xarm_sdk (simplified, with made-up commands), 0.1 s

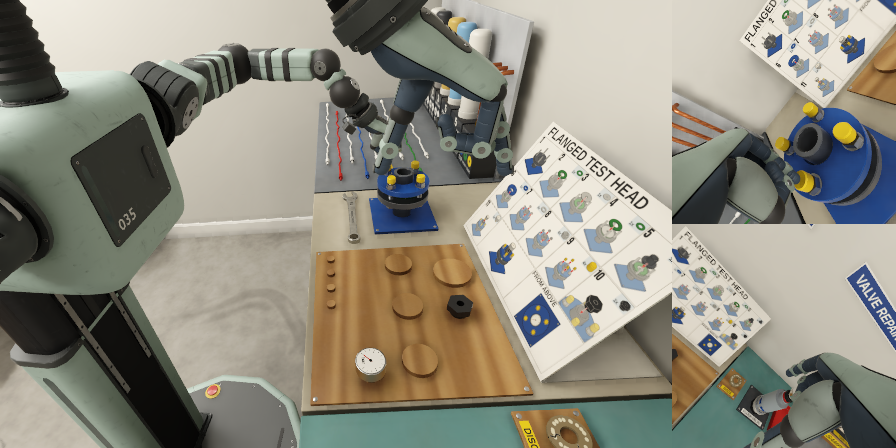R 508 -107 427, -1 0 -100, 100 1 -1, 61, tips 13 -11 103, 13 89 104, 5 37 62, -9 34 56. L 463 471 139, 4 0 -100, -99 -14 -4, 0, tips 17 -37 68, 15 -36 102, 5 -37 63, -8 -34 55. Base. Camera 464 -390 573, -14 79 -59, 99 13 -6
right.set_servo_cartesian([508.0, -106.7, 426.6, -179.6, 0.1, 90.3])
right.set_gripper_position(640)
right.move_thumb(12.7, -10.6, 103.2)
right.move_index(12.7, 88.9, 103.7)
right.move_middle(5.1, 36.6, 62.3)
right.move_ring(-8.6, 33.9, 55.6)
left.set_servo_cartesian([462.9, 470.8, 139.4, -177.9, -0.2, -82.2])
left.set_gripper_position(0)
left.move_thumb(17.3, -37.1, 67.6)
left.move_index(15.2, -36.4, 102.3)
left.move_middle(5.1, -36.8, 62.5)
left.move_ring(-8.4, -33.6, 55.4)
base.move(0.0, 0.0, 0.0)

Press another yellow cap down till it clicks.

right.set_servo_cartesian([508.7, -105.1, 426.7, -179.6, 0.2, 90.3])
right.set_gripper_position(639)
right.move_thumb(12.7, -10.6, 103.3)
right.move_index(12.8, 88.0, 104.2)
right.move_middle(5.0, 36.7, 62.3)
right.move_ring(-8.3, 33.6, 55.9)
left.set_servo_cartesian([456.5, 471.1, 129.0, -179.5, 0.0, -82.4])
left.move_thumb(18.0, -37.2, 67.9)
left.move_index(15.3, -36.6, 102.5)
left.move_middle(5.1, -36.8, 62.2)
left.move_ring(-8.5, -33.5, 55.7)
